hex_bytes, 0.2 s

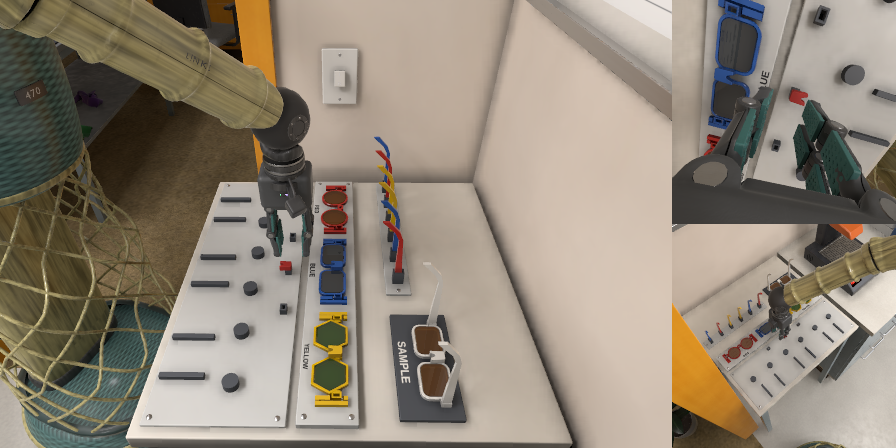R -78 525 593, 1 100 0, -100 1 1, 36. Base. Camera 592, 0 64 77, 100 0 0

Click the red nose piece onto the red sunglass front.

7FF86C879800800800ADC800800800
